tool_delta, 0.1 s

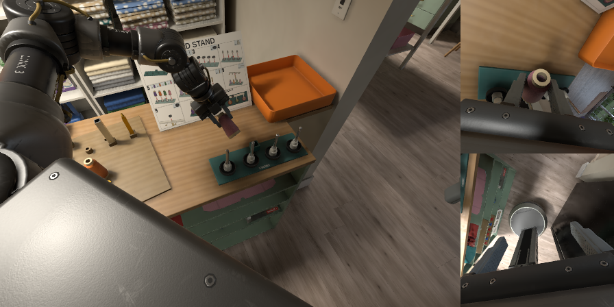R 346 256 91, 0 100 0, 87 0 -49, 110. L -22 533 529, 43 90 8, 79 -42 45, 39. Base. Head 29 54. Camera 1525, 0 81 58, 100 0 0

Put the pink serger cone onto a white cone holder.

R500500500500500500500 L488542500498514515490 B500500500
